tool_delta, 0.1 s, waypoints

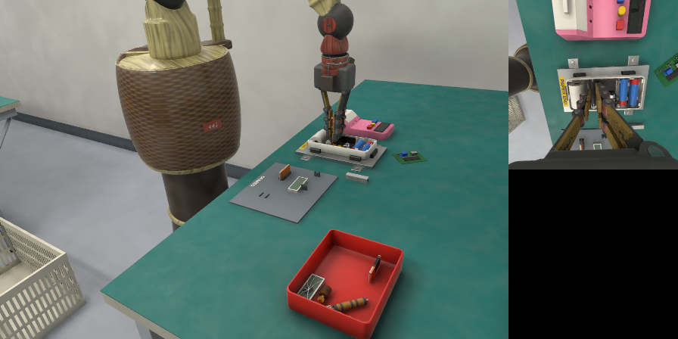R 173 428 955, -1 100 1, 83 1 -56, 10. Base. Camera 482, -4 48 88, 100 9 0

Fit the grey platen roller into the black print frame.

R498499501500500500497 B500500500
